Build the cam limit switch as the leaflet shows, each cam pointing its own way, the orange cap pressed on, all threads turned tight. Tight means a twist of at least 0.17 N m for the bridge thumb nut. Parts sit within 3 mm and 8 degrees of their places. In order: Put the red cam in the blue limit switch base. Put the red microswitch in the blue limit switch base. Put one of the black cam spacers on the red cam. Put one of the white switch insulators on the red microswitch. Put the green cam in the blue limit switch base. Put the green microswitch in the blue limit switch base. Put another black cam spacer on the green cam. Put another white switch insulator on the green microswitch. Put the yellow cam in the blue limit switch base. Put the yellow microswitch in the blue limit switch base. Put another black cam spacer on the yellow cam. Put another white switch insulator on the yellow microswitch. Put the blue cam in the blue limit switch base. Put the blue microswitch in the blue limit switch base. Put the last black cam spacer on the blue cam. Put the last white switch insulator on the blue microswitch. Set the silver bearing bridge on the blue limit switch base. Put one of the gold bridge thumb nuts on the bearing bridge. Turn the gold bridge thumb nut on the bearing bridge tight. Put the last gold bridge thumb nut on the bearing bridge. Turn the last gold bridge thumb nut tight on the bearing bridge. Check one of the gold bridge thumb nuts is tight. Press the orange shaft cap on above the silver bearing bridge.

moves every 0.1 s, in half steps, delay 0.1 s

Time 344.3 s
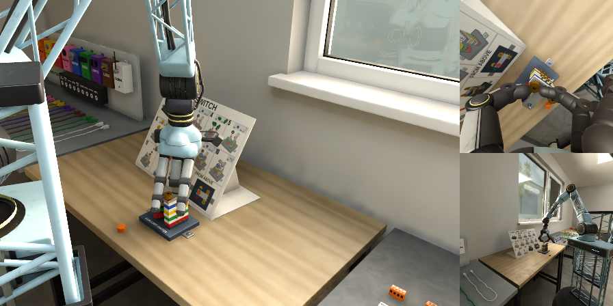C526 R475630471500600500485500401015t500477658i530625657m500515660r470620661e466470400

R498500500500530500500t500504498i500493506m500496498
R498500500500572500500t500505498i500493506m500495498r500500499
R498500500500600498500i500496503m500494498r500501499
R498500500500608498500t500506498i500496503m500493497r500502499
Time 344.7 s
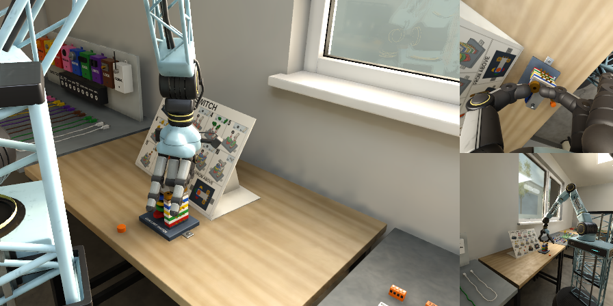C526 R475630472500600500456500410014t500478658i530617663m500515659r470614666e461468404

R498500500500608500500i500496503r500502499
R500502500500610500500t500507497i500495504m500492496r500501499
R500502500500610500500i500495504m500491496r500498501
R500502500500612500500
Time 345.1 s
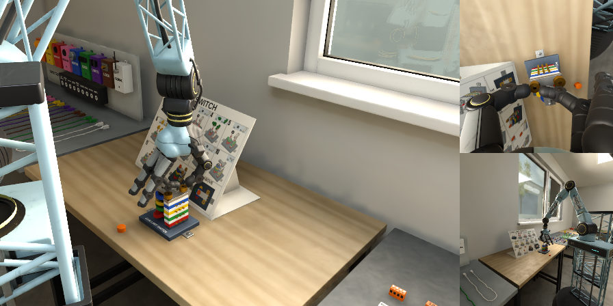C526 R475630472500600500406500465014t500478658i530613667m500515660r470613667e453464411

R500502498500612500500t500508496i500499500m500490495r500500499
R500502498500614502500m500489494r500502499
R500502498500614500500t500509495i500500499m500488494r500502498
R500502498500614500500
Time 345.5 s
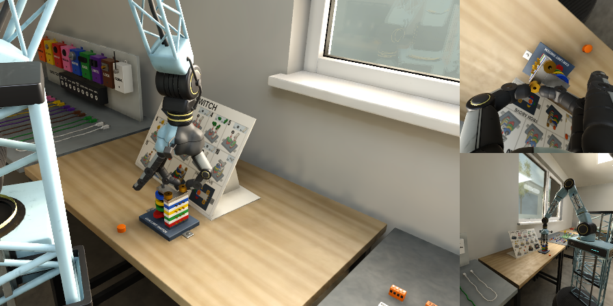C526 R475630473500600500405500533014t500478658i530608671m500515660r470607671e448463416

R500502498500614500500t500509495i500503498m500487493r500501499
R500502496500614502500
R498502496500614500500t500505498i500502499m500493497r500503498
R498502496500614500500t500501500i500501500m500499500r500502499
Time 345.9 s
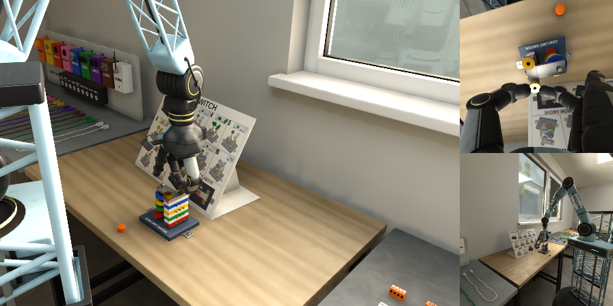C526 R475630473500600501457500590014t500478658i530605672m500515660r470604673e441462422

R498502498500594500500t500499500m500500501e481498519
R498502498500552500500t500498500m500501500
Ri500498501
Rt500498500i500497502m500501500
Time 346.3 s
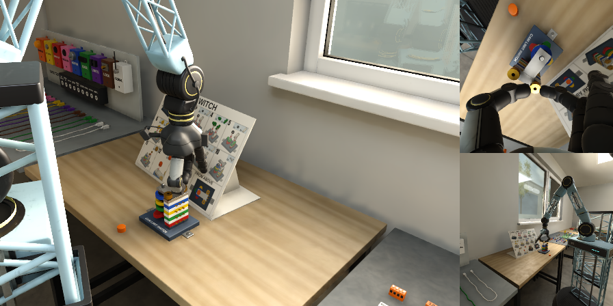C526 R475630473500600501518499598016t500477658i530605672m500516660r470606672e437462426

Rt500497500i500500501m500504500r500503498
Rt500498500m500505500
R498500500500496502500t500499500i500504498
R498498500498460500500t500501500i500509494r500509494
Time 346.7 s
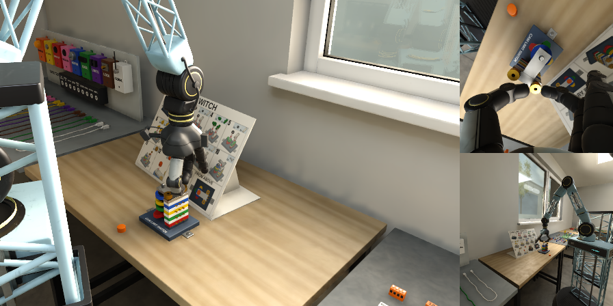C526 R475630473500600500518500598022t500475658i530605673m500520660r470607671e437462425

R498498498500418500500i500512491r500511492
R498498498500394500500i500509494r500508494
R498498498500392500500i500505496r500511491
R498500500500392500500i500505496r500506495
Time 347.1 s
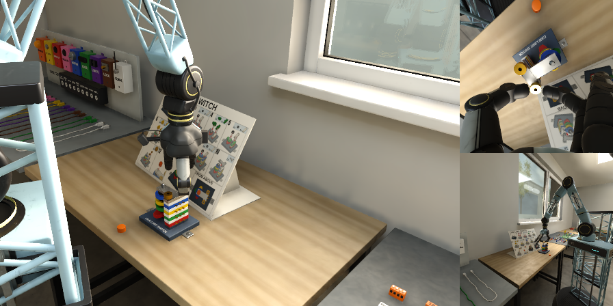C526 R475630472500600500464500593022t500476658i530614666m500521660r470616665e441462421

R498500500500392500500i500508493r500507494
R500500498500392500500i500508493r500504496
R498500498500392500500
R498500498500392500500e536508468
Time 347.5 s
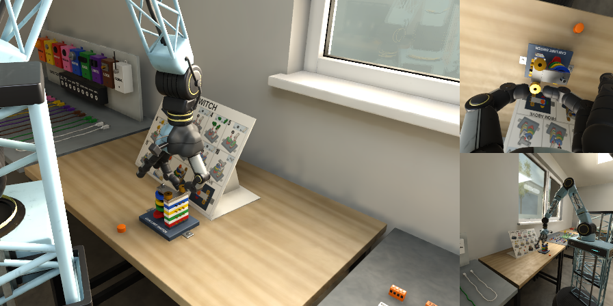C526 R475630472500600500410500543022t500476658i530623659m500521660r470623658e447463416

R500500498500392500500
R502500498500394500500
R500500498500394500500
R500500498500392500500
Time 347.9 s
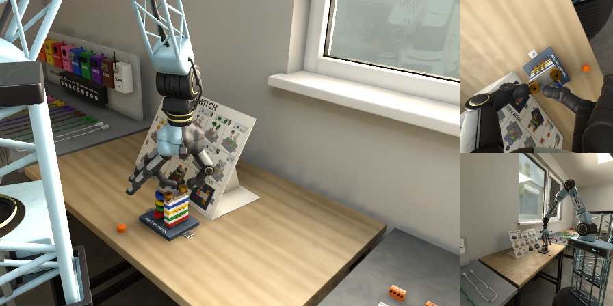C526 R475630472500600500402500478022t500476658i530624657m500521660r470624657e452464411

R502500498500392500500
R502500500500392500500t500503500m500498501
R500502500500394500500t500505500m500495501
R500500500500406500500t500505500m500495500e544522462
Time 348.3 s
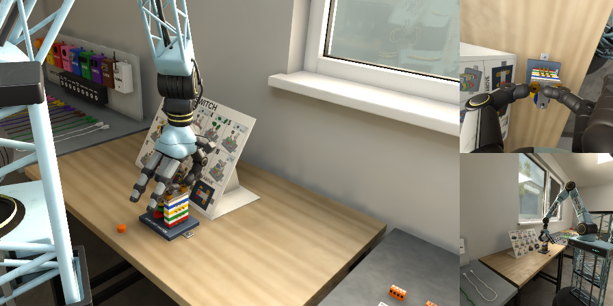C526 R475630472500600500452500412020t500477658i530624657m500520660r470624657e462468403

R500500498500442500500t500499500m500494500
Rt500500499m500499499
Rt500503498i500498502m500496498r500498502
Rt500506496i500493506m500492495r500494505
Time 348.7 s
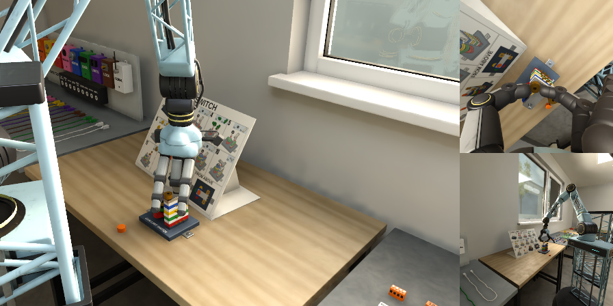C526 R475630472500600500485501401014t500478658i530624657m500515660r470624657e466470400

Rt500509495m500488493r500493506
R500500500500530500500i500492506r500492506
R498500500500572500500t500510495i500492506m500487493r500492506
R498500500500600500500i500492506r500492506
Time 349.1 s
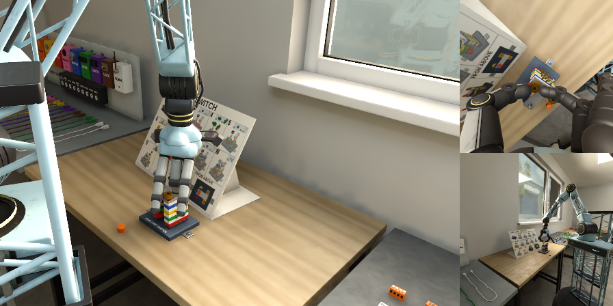C526 R475630472500600501473501404014t500478658i530616664m500515660r470616664e463468402

R498500500500608500500i500492505r500492505
R498500498500610500500i500492505r500492505
R498500498500610500500i500492505r500492505
R498500498500610502500i500492504r500492505
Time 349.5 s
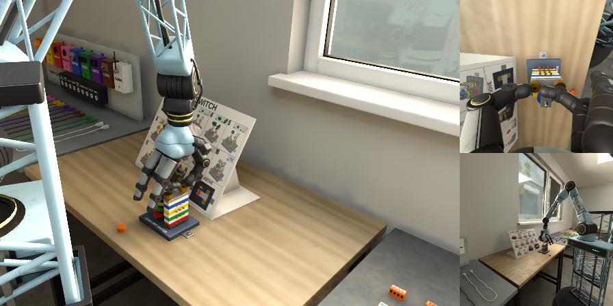C526 R475630472501600501415501448014t500478658i530606671m500515660r470606670e454465409

R500500498500610502500r500492504
R498500498498608500500
R498500496498608500500i500495502r500495502
R498500496500608500500
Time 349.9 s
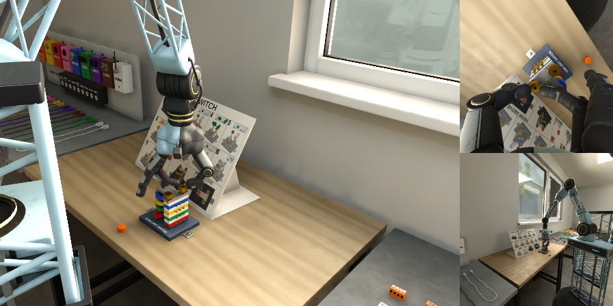C526 R475630472500600500402500520014t500478658i530599674m500515660r470597675e448463416

R498500496500610500500
R498502496500610500500
R498502498500610500500
R498500498500608500500t500507497m500490495
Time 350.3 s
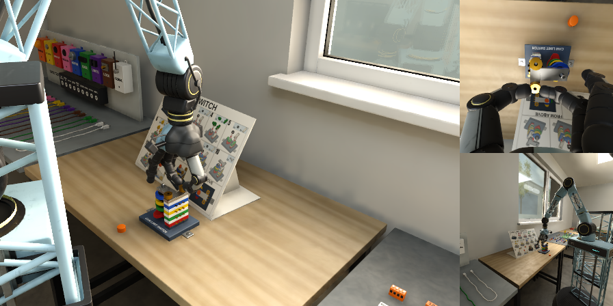C526 R475630472500600500443500582013t500479658i530595676m500516660r470596676e442462421

R500500498500608500500t500502499m500496498
R502500498500604500500t500499500m500501500e481500519
R500500498500572500500t500498500
R500502498500532500500t500497500m500501500
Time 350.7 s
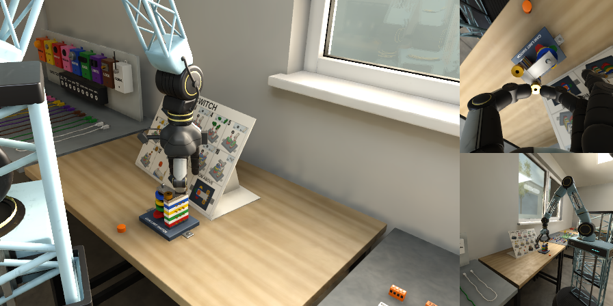C526 R475630472500600500512500599014t500480658i530595676m500517660r470596676e437461425

Rt500497500m500501500
Rt500496500m500503500
R500500500
Rt500499500m500503500
